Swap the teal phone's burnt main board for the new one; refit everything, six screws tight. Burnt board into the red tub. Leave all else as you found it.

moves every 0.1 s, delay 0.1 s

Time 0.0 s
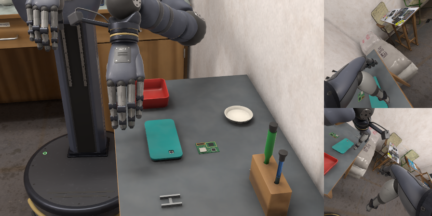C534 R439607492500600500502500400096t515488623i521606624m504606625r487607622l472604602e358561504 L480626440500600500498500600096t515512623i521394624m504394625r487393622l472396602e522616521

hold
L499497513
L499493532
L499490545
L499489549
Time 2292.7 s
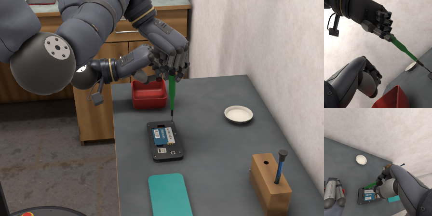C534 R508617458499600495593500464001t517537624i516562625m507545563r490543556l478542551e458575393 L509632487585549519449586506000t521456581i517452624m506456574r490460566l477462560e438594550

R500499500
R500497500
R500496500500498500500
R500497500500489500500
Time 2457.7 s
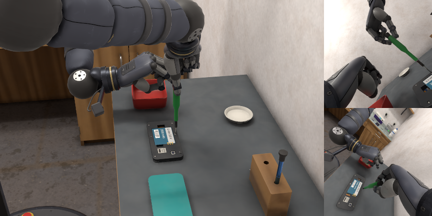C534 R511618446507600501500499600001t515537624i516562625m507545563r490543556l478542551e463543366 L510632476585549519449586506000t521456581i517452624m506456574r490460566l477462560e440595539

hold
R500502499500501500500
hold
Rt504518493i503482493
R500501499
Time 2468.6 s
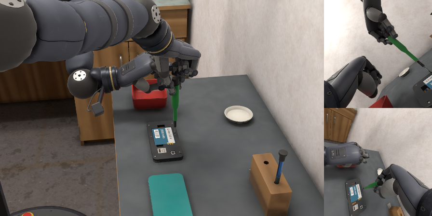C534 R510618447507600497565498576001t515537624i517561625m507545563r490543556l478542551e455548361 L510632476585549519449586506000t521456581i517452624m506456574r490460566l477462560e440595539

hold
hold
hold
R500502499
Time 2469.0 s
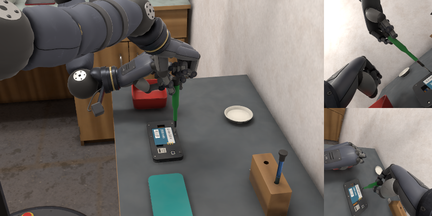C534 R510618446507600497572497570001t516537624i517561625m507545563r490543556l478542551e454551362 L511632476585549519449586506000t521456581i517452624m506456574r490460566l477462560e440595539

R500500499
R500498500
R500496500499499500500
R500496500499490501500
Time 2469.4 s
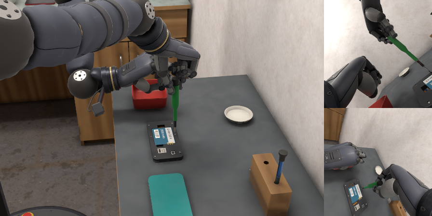C534 R510618446507600496572498570001t517537624i516562625m507545563r490543556l478542551e454550361 L511632476585549519449586506000t521456581i517452624m506456574r490460566l477462560e440595539

R500499501499480501500e511479499
R500500500500474500500e516471501
R501500500500472500500
R502500499500472500500
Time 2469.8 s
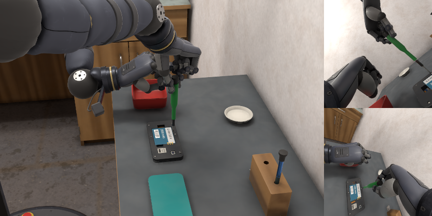C534 R510617446507600497548499588001t518537624i516562625m507545563r490543556l478542551e460540362 L511632476585549519449586506000t521456581i517452624m506456574r490460566l477462560e440596539

R501499499500471500500
R501499500500469500500e505507508
R500499501500468500500e501522510
R499500501501465501500t501519493
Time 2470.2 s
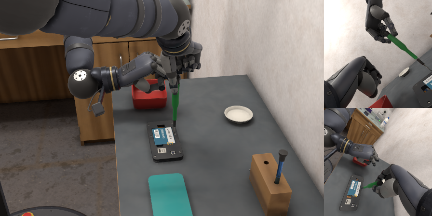C534 R511617446508600499512500599001t518537624i516562625m507545563r490543556l478542551e463538364 L511632476585549519449586506000t521456581i517452624m506456574r490460566l477462560e440596540

R500500500500458501500
R502500501500452500500
R502500502500450500500
R501500502500449500500e526499544
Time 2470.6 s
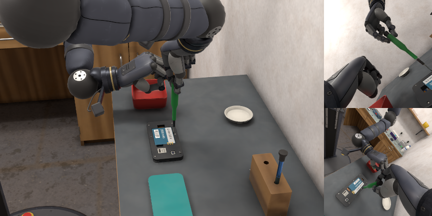C534 R511617446506600505446499584001t517537624i516562625m507545563r490543556l478542551e471546378 L511632476585549519449586506000t521456581i517452624m506456574r490460566l477462560e440596540

R501500501500449500500
R501500501500449500500e522492547
R500500501499449499500
R501499501499453499500e515490540
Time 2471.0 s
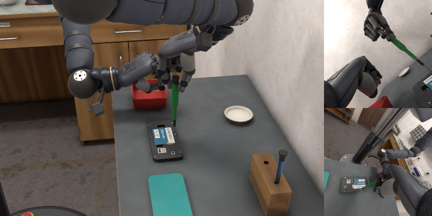C534 R511617447501600509406498534001t517537624i516562625m507545563r490543556l478542551e478544392 L511632476585549519449586506000t521456581i517452624m506456574r490460566l477462560e440596539

R501500500499463499500
R501500500499475499500
R500501499499487500500
R500502499499496500500t500518493
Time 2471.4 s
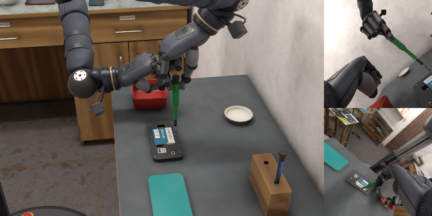C534 R511617448497600508403499477001t517537624i516562625m507545563r490543556l478542551e483542405 L511632476585549519449586506000t521456581i517452624m506456574r490460566l477462560e440596539

hold
hold
hold
R500494498500507500500 L502500489
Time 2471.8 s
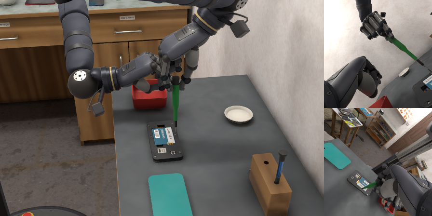C534 R511617447497600507403499476001t516537624i516562625m507545563r490543556l478542551e483542405 L511632476585549519449586506000t521456581i517452624m506456574r490460566l477462560e440596539

R501489494500514500500 L504500477
R503491483500517500500 L504499471
R504497472500516500500e493497472 L504500471
R504500468501516500500e492497470 L504500471
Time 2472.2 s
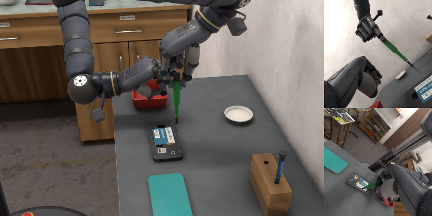C534 R512614443499600507400499495001t516537624i516562625m507545563r490543556l478542551e481541396 L512632467585549519449586506000t521456581i517452624m506456574r490460566l477462560e440596529

R504500470501516500500e492497472 L504500474e507496473
R504502475500516500500 L502499485e507496484
R503504481500516500500
R501503490500510500500
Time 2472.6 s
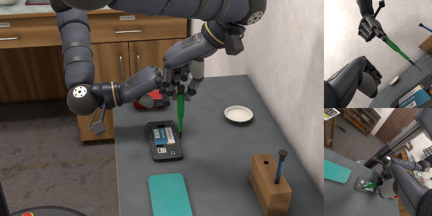C534 R513614432500600508401499516001t516537624i516562625m507545563r490543556l478542551e478540388 L513632458585549519449586506000t521456581i517452624m506456574r490460566l477462560e442594521

R500501497 L500500501
hold
hold
R499500501500508500500
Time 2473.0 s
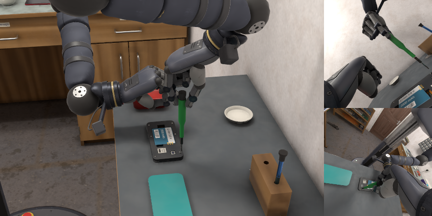C534 R514615429501600508403499524001t516537624i516562625m507545563r490543556l478542551e477541385 L513632458585549519449586506000t521456581i517452624m506456574r490460566l477462560e442594521

R499500502501518500500
R498500500501529500500
R497500500500537500500e482502469
R497500500500541500500
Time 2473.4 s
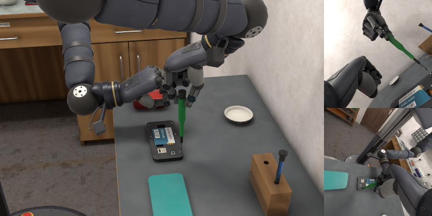C534 R514615430503600508412499547001t516537624i516562625m507545563r490543556l478542551e473542380 L513632458585549519449586506000t521456581i517452624m506456574r490460566l477462560e442594521

R498499500501541500500
R498499500501541500500e474497467
R498500500500540500500
R497500501500532500500
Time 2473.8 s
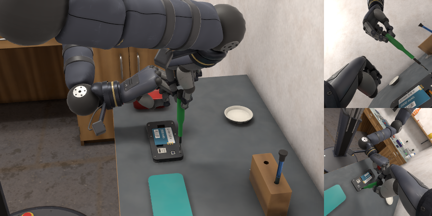C534 R513615429507600505455499589001t516537624i516562625m507545563r490543556l478542551e463542366 L513632458585549519449586506000t521456581i517452624m506456574r490460566l477462560e442594521

R497500501501523500500
R499500501501513500500
R500502501
hold
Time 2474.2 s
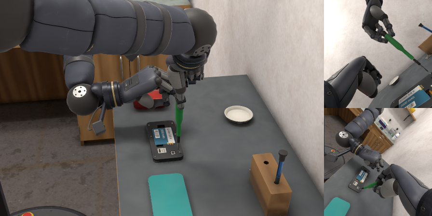C534 R512615429508600503489498599001t516537624i516562625m507545563r490543556l478542551e456540359 L513632458585549519449586506000t521456581i517452624m506456574r490460566l477462560e442594521

R500501500
R500500500
hold
hold
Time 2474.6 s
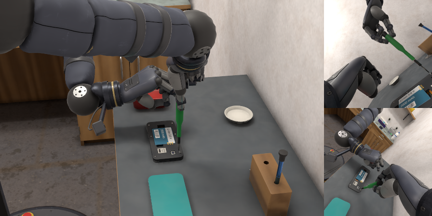C534 R512616430508600503490498599001t516537624i516562625m507545563r490543556l478542551e456541359 L513632458585549519449586506000t521456581i517452624m506456574r490460566l477462560e442594521

R500501500
R500502501
hold
R500501500
hold
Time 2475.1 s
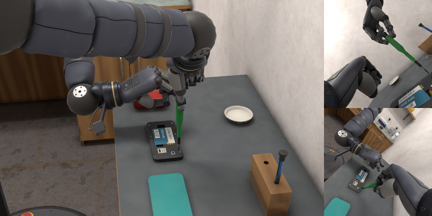C534 R512617430508600503490498599001t516537624i516562625m507545563r490543556l478542551e457541359 L513632458585549519449586506000t521456581i517452624m506456574r490460566l477462560e442594521

hold
hold
hold
hold
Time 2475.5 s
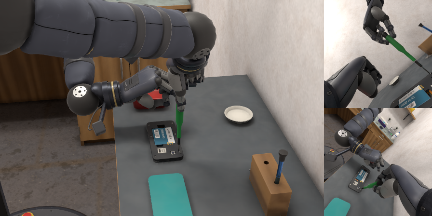C534 R512617430508600503490498599001t516537624i516562625m507545563r490543556l478542551e457541359 L513632458585549519449586506000t521456581i517452624m506456574r490460566l477462560e442594521

hold
hold
hold
hold
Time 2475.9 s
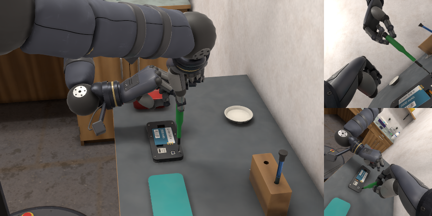C534 R512617430508600503490498599001t516537624i516562625m507545563r490543556l478542551e457541359 L513632458585549519449586506000t521456581i517452624m506456574r490460566l477462560e442594521

R500500500
hold
R500501500
hold
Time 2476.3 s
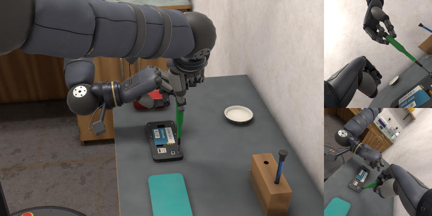C534 R512617430508600503490498599001t516537624i516562625m507545563r490543556l478542551e457541359 L513632458585549519449586506000t521456581i517452624m506456574r490460566l477462560e442594521

hold
hold
R500499500
R500498500
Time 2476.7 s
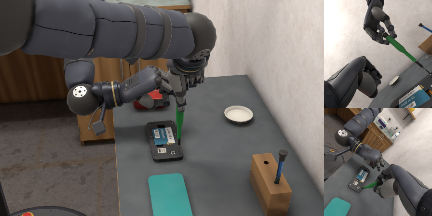C534 R512617430508600503490498599001t516537624i516562625m507545563r490543556l478542551e457541359 L513632458585549519449586506000t521456581i517452624m506456574r490460566l477462560e442594521

hold
R500498500
hold
hold
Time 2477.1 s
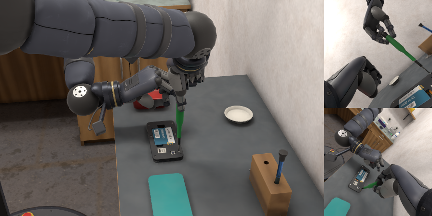C534 R512617430508600503490498599001t516537624i516562625m507545563r490543556l478542551e457541359 L513632458585549519449586506000t521456581i517452624m506456574r490460566l477462560e442594521

hold
R500499501
R501499500500501501500
R503499500500503503500
R505499500500504504500
R507500500500504504500e506498505
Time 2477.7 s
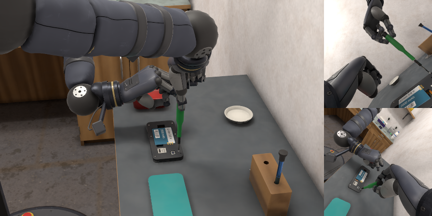C534 R513616429505600503493498600001t516537624i516562625m507545563r490543556l478542551e457541360 L513632458585549519449586506000t521456581i517452624m506456574r490460566l477462560e442594521

R507500499501505505500e507498505
R508500499501506507500
R509500498500507508500
R510500498500508508500
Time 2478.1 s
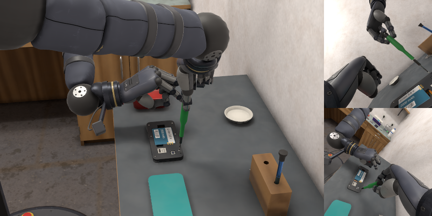C534 R516616429497600504501496600001t516537624i516562625m507545563r490543556l478542551e461541363 L513632458585549519449586506000t521456581i517452624m506456574r490460566l477462560e442595521

R510501497501508508500
R511501497501509509500
R511502497501509509500
R511502496501509509500
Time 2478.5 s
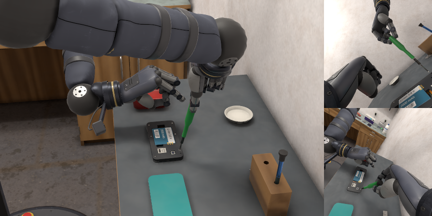C534 R520616428486599506512496599001t516537624i516562625m507545563r490543556l478542551e463542365 L513632458585549519449586506000t521456581i517452624m506456574r490460566l477462560e442595521

R511503496501509510500
R511504495500509510500
R510504495500509509500
R509504495501509509500
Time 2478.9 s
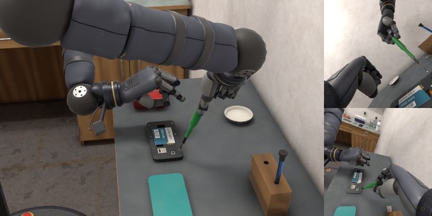C534 R524618426473596510526497597001t516537624i516562625m507545563r490543556l478542551e466544370 L513632458585549519449586506000t521456581i517452624m506456574r490460566l477462560e442595521

R509504495501508509500
R508504495500508508500
R507505495500507507500
R506505495500506507500
